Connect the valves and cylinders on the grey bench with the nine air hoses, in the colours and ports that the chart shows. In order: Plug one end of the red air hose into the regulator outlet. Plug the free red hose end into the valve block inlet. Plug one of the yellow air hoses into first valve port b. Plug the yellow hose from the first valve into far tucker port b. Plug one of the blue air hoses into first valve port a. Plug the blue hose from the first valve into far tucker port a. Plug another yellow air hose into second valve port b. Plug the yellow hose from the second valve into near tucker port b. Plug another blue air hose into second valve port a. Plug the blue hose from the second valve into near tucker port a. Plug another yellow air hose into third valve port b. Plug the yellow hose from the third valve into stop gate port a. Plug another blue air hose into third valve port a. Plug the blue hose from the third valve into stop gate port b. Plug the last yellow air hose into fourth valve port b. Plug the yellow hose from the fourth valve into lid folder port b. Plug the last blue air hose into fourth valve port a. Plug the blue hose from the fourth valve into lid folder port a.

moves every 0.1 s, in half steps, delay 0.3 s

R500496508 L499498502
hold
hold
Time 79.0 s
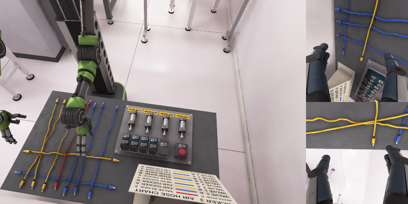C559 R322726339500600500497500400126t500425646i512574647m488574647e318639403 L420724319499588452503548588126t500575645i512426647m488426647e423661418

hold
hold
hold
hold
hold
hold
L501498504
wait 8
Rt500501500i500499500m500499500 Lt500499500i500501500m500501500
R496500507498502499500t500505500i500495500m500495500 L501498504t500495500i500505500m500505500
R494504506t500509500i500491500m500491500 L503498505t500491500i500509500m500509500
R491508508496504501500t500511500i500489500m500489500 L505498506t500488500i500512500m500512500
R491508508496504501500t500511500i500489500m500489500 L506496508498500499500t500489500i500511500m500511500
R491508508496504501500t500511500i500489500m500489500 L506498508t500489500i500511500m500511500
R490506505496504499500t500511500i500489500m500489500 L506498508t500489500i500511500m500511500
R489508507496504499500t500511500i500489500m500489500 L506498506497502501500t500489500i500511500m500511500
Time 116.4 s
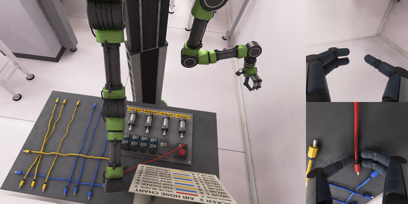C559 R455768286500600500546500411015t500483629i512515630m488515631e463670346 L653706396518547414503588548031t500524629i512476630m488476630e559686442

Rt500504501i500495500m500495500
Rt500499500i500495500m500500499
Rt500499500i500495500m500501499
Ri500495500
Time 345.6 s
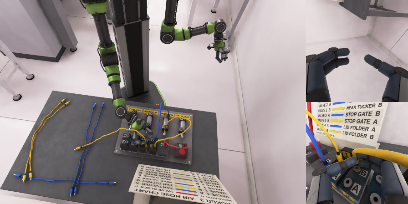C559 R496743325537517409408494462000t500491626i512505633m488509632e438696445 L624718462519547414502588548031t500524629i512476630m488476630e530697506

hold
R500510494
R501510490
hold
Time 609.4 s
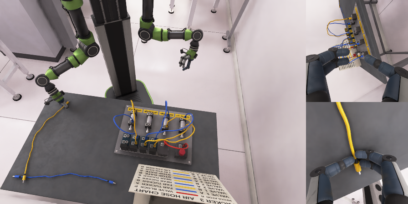C559 R353767400500600500425500566003t500487629i512504631m488510630e403693466 L555722449448538424540590517031t500524629i512476630m488476630e494693508

R499462502
R499450502
R499444502
R499452502
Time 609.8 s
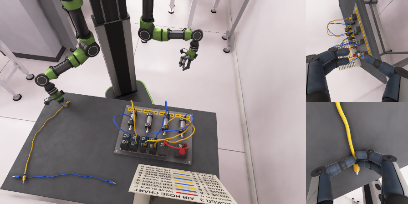C559 R353765400500600500425500566001t500489628i512504630m488508629e404693466 L555722449448538424540590517031t500524629i512476630m488476630e494693508

R499470502
R500486500
hold
hold
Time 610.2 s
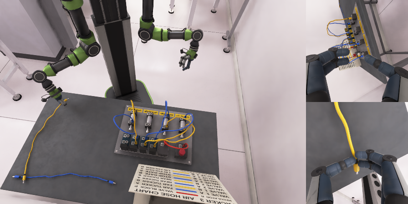C559 R353757400500600500425500566000t500489628i512504631m488508630e405693467 L555722449448538424540590517031t500524629i512476630m488476630e494693508

hold
hold
R499498502
hold
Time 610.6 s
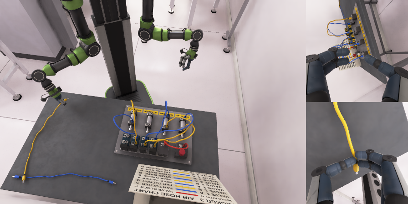C559 R353756400500600500425500566000t500490627i512504631m488508630e405693467 L555722449448538424540590517031t500524629i512476630m488476630e494693508

hold
R499500502
R504492499497496501500
R519470491495478503500
R539444483492460504500
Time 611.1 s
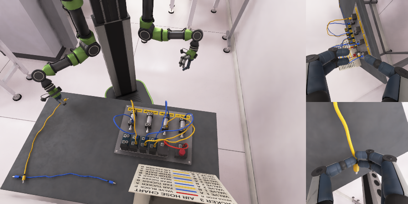C559 R353756400500600500425500566000t500490627i512504631m488508630e405693467 L555722449448538424540590517031t500524629i512476630m488476630e494693508

R556424474490442505500
R573416468490434505500
R587418464490434505500
R600426462491438503500
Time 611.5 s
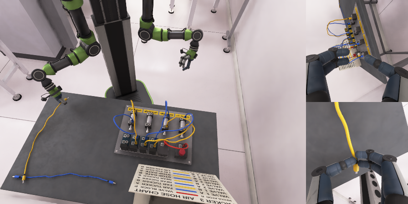C559 R356751398499600498417500556000t500490627i512504631m488508630e405693468 L555722449448538424540590517031t500524629i512476630m488476630e494693508

R609440461491446501500
R616450459487456500500i500487491
R620460458483464501500
R623464455477472499500
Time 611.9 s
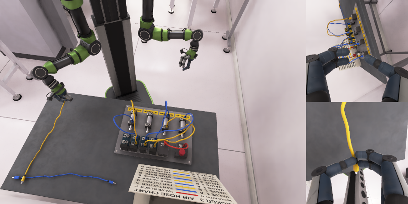C559 R370738392497600491403499523000t500490627i512504631m488508630e405693470 L555722449448538424540590517031t500524629i512476630m488476630e494693508

R621466454469478499500
R620468452459482498500
R619468449448484498500
R617472447440486496500
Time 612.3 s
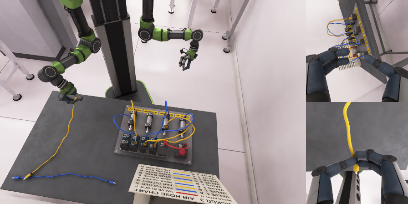C559 R389732384498598482400499503000t500491627i512504631m488508630e404693474 L555722449448538424540590517031t500524629i512476630m488476630e494693508

R614476443435488494500
R609484440429488493500
R605492439427488492500
R602502435426486489500
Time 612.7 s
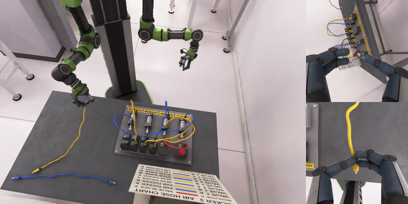C559 R409727375501590456400499495000t500491626i512504631m488508630e402691484 L555722449448538424540590517031t500524629i512476630m488476630e494693508

R599508432426486488500
R594514427426484488500
R591516417428484488500
R587518410434482490500
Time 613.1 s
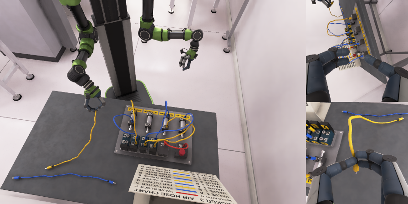C559 R427725364510566426401500487000t500491626i512504631m488508630e397690489 L555722449448538424540590517031t500524629i512476630m488476630e494693508

R583514402442482490500
R580510397450482493500
R583508396458484495500
R581508402465486498500
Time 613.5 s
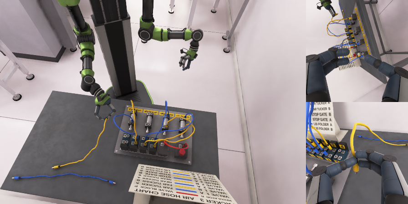C559 R443727351521533408403500478000t500491626i512504632m488508630e396692478 L555722449448538424540590517031t500524629i512476630m488476630e494693508

R579512422477488499500
R572516443485492500500
R563518465
R552518481
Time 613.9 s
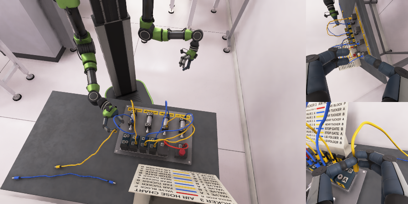C559 R456728334530510405405497470000t500491626i512504632m488508630e401693458 L555722449448538424540590517031t500524629i512476630m488476630e494693508

R532512491t500512493
hold
hold
hold
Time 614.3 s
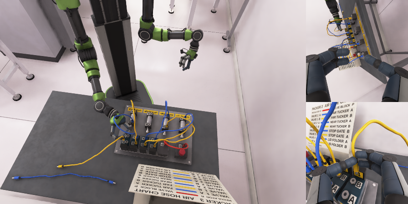C559 R467731328532506406406495468000t500491626i512505632m488508630e405692449 L555722449448538424540590517031t500524629i512476630m488476630e493693508

hold
hold
R498508506501500503500
R499518510501498504500m500489493
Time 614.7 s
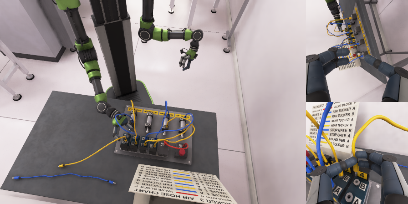C559 R468732327532506406406495467000t500491626i512505632m488509630e405692448 L555722449448538424540590517031t500524629i512476630m488476630e493693508

R498526512
R498526512498498506500
R500522508499500504500
R500518506
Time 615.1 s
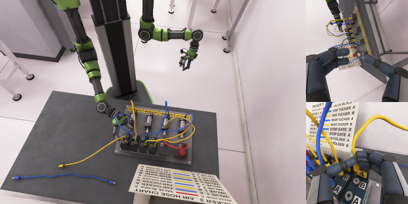C559 R468733328533507406406494467000t500491626i512505632m488509630e405692448 L555722449448538424540590517031t500524629i512476630m488476630e493693508

R499514502
R501512498
R501508496
R501508496
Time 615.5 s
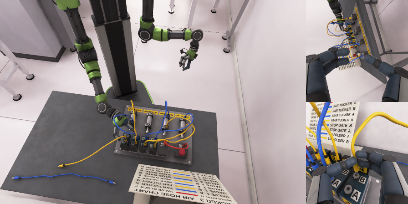C559 R468737329533507406406492467000t500491626i512505632m488509630e406692448 L555722449448538424540590517031t500524629i512476630m488476630e493693508

R501508496
R501508498
R499510502
R496514507
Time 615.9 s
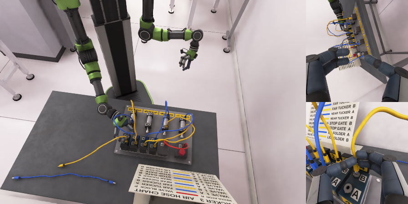C559 R468739329533507406406492467000t500491626i512505633m488509630e406692446 L555722449448538424540590517031t500524629i512476630m488476630e493693508

R496516507
R496518505
R497518503
R497518503
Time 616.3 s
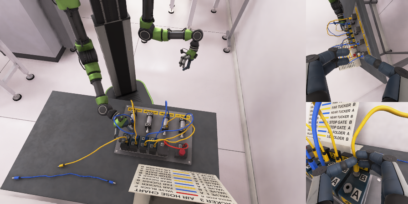C559 R468740329533507406406492467000t500491626i512505633m488509630e407691445 L555722449448538424540590517031t500524629i512476630m488476630e493693508

R496520505
R496520507
R496516505
R497514503
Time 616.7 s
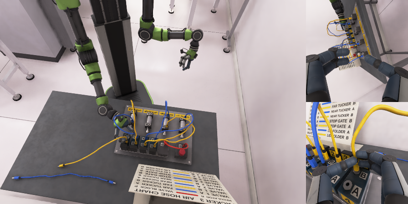C559 R468742329533507406406492467000t500491626i512505633m488509630e407691444 L555722449448538424540590517031t500524629i512476630m488476630e494693508

R498514499
R499514497
R499514496
hold
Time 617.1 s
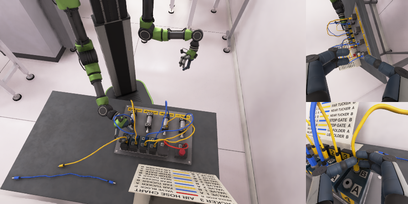C559 R468743329533507406406492467000t500491626i512505633m488509630e407691443 L555722449448538424540590517031t500524629i512476630m488476630e494693508

R498512499
R497510501
hold
R497510503
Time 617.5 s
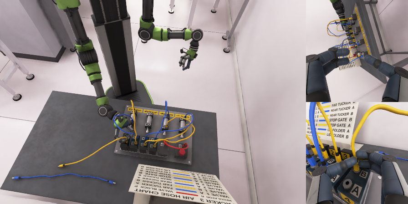C559 R468743329533507406406492467000t500492626i512505633m488509630e408691442 L555722450448538423540590517031t500524629i512476630m488476630e494693508

hold
hold
hold
R497500501
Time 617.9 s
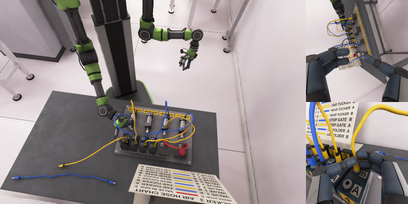C559 R468743329533507406406492467000t500492626i512505633m488509630e407691443 L555722449448538423540590517031t500524629i512476630m488476630e494693508

R497492501
R499492502t500506497i500493493m500494496
R499492502t500494501i500506497m500505499
Rt500486503i500514497m500512500
Rt500484504i500515498m500513501
Rt500487503i500514499m500511501
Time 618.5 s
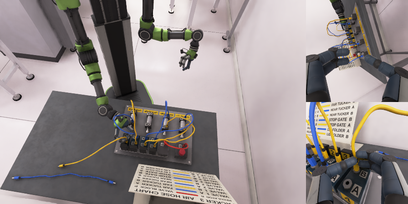C559 R468743329533508406406492467000t500491626i512507633m488509630e407691444 L555722449448538424540590517031t500524629i512476630m488476630e494693508

Rt500495501i500507500m500505501
Ri500502500
R497496501t500501500
R495480509
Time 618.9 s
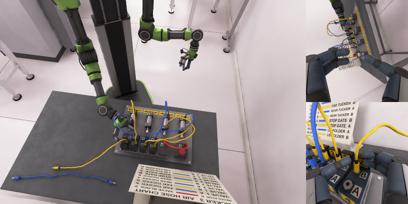C559 R468742329533507406406492467029t500476629i512522630m488522630e407691444 L555722449448538424540590517031t500524629i512476630m488476630e493693508

R492464518t500496500i500504501m500505500
R488456532t500492500i500508500m500508500
R484456543t500496500i500504500m500504500
R480462559t500491504i500510504m500509504
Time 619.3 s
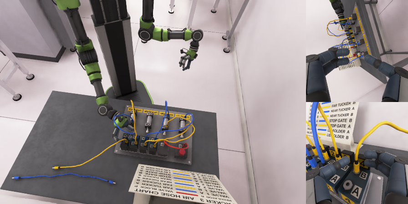C559 R468741329533507406406492467029t500476629i512523630m488523631e406692447 L555722449448538424540590517031t500524629i512476630m488476630e493693508

R474466569t500496501i500504500m500503500
R461474578499496504500t500489510i500511510m500511510
R444480579499492510500t500491513i500509513m500509513
R413496565502484526500m500508512
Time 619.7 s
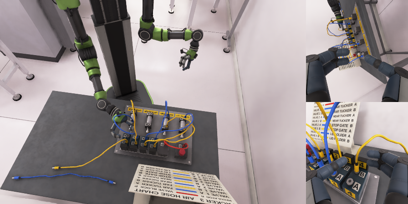C559 R466734336533508406406492467045t500468631i512531632m488531633e401693458 L555722449448538424540590517031t500524629i512476630m488476630e493693508

R385514546506480542500t500497504i500502502m500502502
R364530525512476554500t500499499
R355542509516476562500t500502495i500497495m500497495
R349544499520476563500t500504493i500496493m500496493
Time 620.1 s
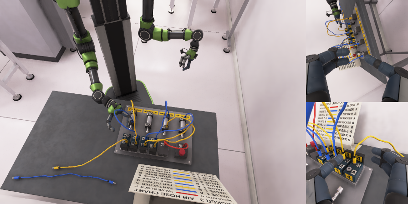C559 R456731348537511408409485462066t500458644i512542645m488541645e398693472 L555722449448538424540590517031t500524629i512476630m488476630e494693508

R347544492522476563500t500508489i500492489m500492489
R345540492525478562500t500506496i500499500m500499500
R345534492525478562500t500508498i500495499m500496499
R345530494525480560500t500505495i500495496m500495496
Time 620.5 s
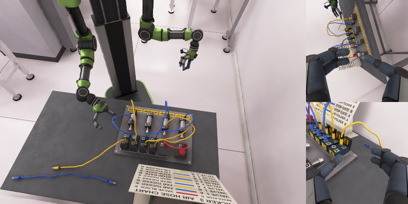C559 R434738350543531415424461447059t500461638i512537638m488537638e400693471 L555722449448538424540590517031t500524629i512476630m488476630e494693508

R347528494525478560500t500509495i500490494m500490494
R349526495526478558500i500492495m500492495
R353522496524478558500t500506497m500495497
R369518497522482551500t500508496i500493497m500493497
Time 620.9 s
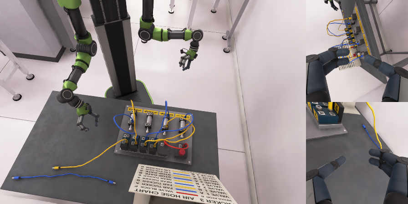C559 R409744349539555426448447433044t500470632i512530633m488530634e399693460 L555722449448538424540590517031t500524629i512476630m488476630e494693508

R394514498519486541500t500502499i500499499m500498499
R431506499513490527500t500499501i500500501m500500501
R466502500i500502501
Ri500501501
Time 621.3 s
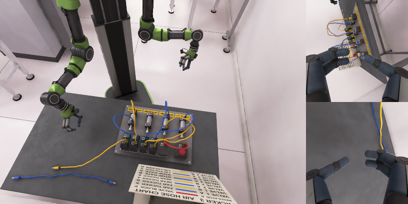C559 R386749349527573438473444422027t500478627i512522630m488523629e395692450 L555722449448538424540590517031t500524629i512476630m488476630e494693508

hold
hold
hold
B506500500
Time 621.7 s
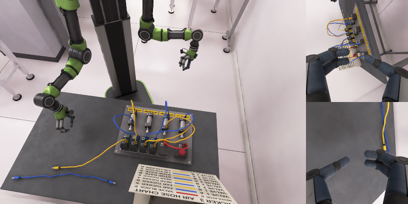C559 R380750348523578442480445419031t500476629i512524630m488523631e394692447 L555722449448538424540590517031t500524629i512476630m488476630e494693508

B516499500
B528498500
B539497500
B548496500
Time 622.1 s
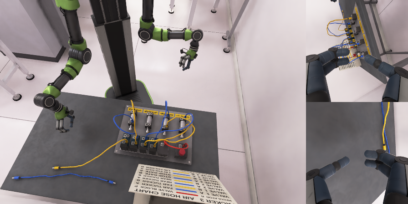C559 R380749348523578441480445419031t500476629i512524631m488523631e395692445 L555722449448538423540590517031t500524629i512476630m488476630e494693505

B555496500
B558496500
B559496500
B557496500
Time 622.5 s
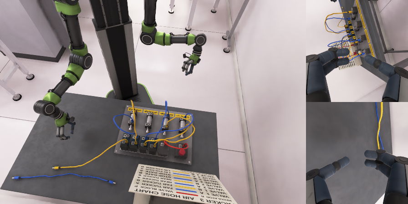C559 R386749332523578441480445419031t500476629i512524631m488523631e401692427 L561722432448538423540590517031t500524629i512476630m488476630e500693488

B553496500
B546496500
B537497500
R498498506500500500500 B527498500
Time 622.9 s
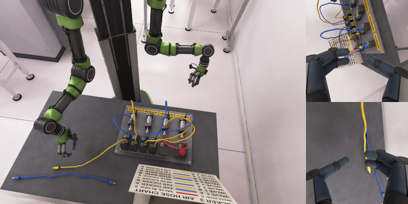C559 R394750309522578442480445419031t500476629i512524631m488523631e409692405 L569722409448538424540590517031t500524629i512476630m488476630e508693466

R498496508 B515499500
hold
hold
hold
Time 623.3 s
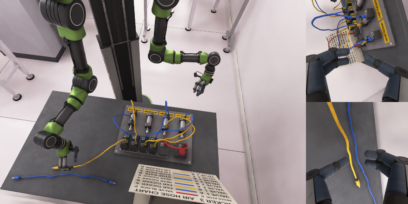C559 R398750295522578442480445419031t500476629i512524631m488523631e413692394 L574722396448538424540590517031t500524629i512476630m488476630e512693454

hold
hold
hold
hold
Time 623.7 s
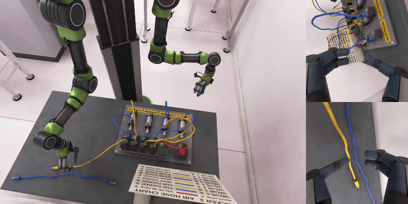C559 R398749296522578442480445419031t500476629i512524631m488523631e412692394 L573722397448538423540590517031t500524629i512476630m488476630e512693455

hold
hold
hold
hold
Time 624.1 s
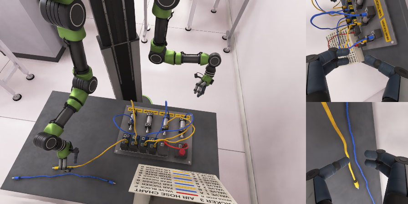C559 R398750295522578442481445419031t500476629i512524631m488523631e412692394 L574722396448538424540590517031t500524629i512476630m488476630e512693455

hold
R480502502503496509500
R457504503508490521500
R427508505516484536500
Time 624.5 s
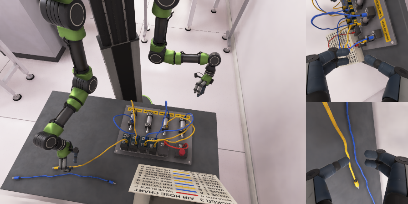C559 R398750295522578442480445419031t500476629i512524631m488523631e412692394 L574722396448538424540590517031t500524629i512476630m488476630e512693455

R410514506522480544500
R412524508535482542500
R427534513544486535500
R455538515545492523500
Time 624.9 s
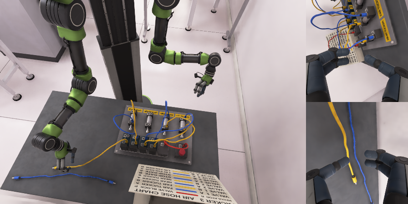C559 R391751296516583447492448415031t500476629i512524631m488523631e411691390 L574722396448538424540590517031t500524629i512476630m488476630e512693455

R481538515540496513500
R495528511525500506500
R500514508514502502500
hold
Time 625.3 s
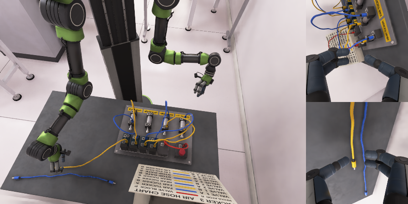C559 R380757298503594467507467406031t500476629i512524631m488523631e407688379 L573722396448538424540590517031t500524629i512476630m488476630e512693455

hold
hold
hold
R489508495515500500500
